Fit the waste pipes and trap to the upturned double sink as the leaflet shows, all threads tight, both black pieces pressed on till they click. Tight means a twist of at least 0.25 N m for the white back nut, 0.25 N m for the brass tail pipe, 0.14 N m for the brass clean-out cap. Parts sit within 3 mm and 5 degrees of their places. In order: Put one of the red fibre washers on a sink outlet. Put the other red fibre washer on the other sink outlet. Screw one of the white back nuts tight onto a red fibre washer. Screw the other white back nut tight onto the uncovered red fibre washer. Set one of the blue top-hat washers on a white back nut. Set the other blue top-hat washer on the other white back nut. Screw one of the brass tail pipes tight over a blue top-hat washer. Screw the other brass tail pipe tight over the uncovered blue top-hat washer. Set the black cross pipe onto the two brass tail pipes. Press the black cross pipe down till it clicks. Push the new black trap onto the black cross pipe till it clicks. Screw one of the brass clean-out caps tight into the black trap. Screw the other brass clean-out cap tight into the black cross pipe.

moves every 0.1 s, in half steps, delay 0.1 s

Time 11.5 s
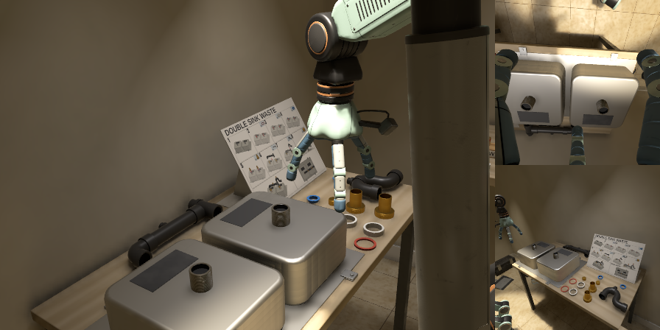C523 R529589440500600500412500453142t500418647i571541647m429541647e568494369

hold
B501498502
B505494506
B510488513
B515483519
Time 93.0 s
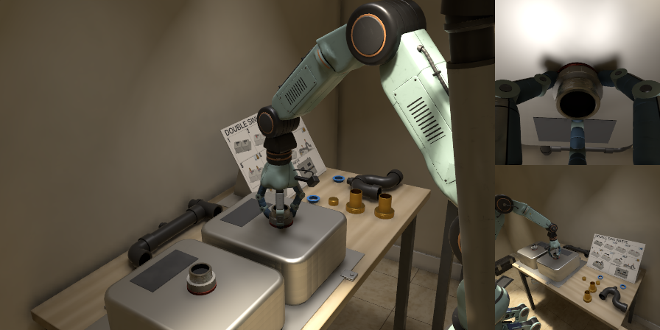C523 R509644511500600501407500463049t500467646i530517646m474515646e552527457

R500500502498608500500
R502500502500608502500
R502500500502610502500
R500500500500606500500
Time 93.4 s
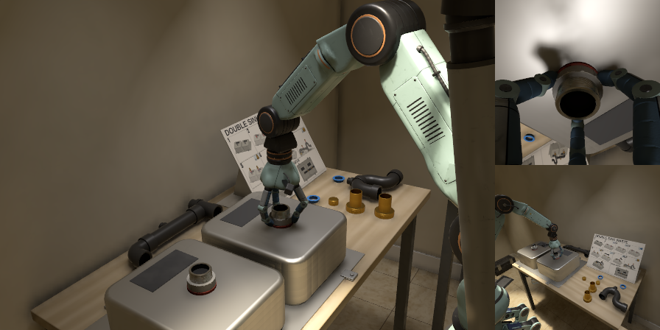C523 R509644511500600500410500543049t500467646i530517646m474515646e552528457

R500500500500608500500
R500500500500606500500
R500500500500608500500
R500500500500608500500
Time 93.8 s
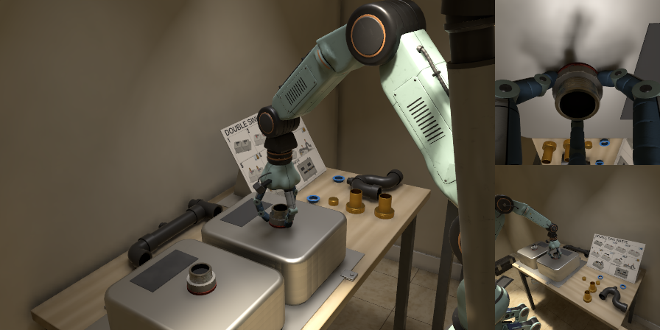C523 R509644511501600500469500595049t500466646i529517646m474515646e552528457

R500500500502610500500
R500500500502608500500
R500500500500606500500
R500500500500608500500
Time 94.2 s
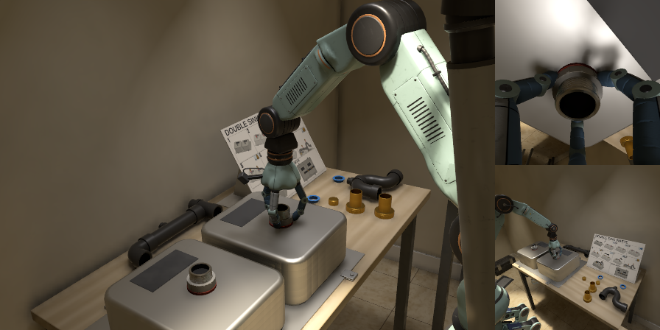C523 R510644510501600500557500582049t500467646i529517646m474515646e552528457

R500500500500610500500
R500500500500606500500
R500500500500596500500
R498500502500586500500t500531485i461480476m535479477
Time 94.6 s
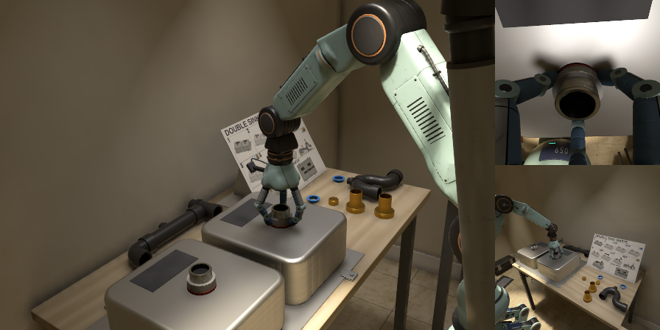C523 R509644510500600499598500519049t500467646i531515646m476517646e552527457

R500500502500570500500
R499498504500560500500i456485476m530474478
R501498504500548498500t500531486i454489477m527470479
R503498507500536498500i452491476m525467478
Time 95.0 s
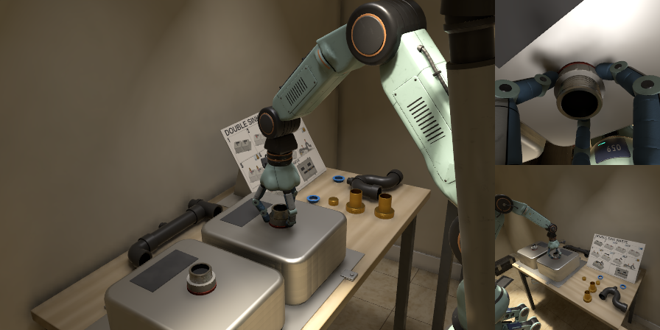C523 R509644510500600499597500477050t500467646i535509646m481524645e552527457

R502498502500522500500i452493476m525464478
Ri454496477m525462477
Ri453498477m524460477
Ri453499478m523459477
R502500498500502500500t500524491i461498484m521467483
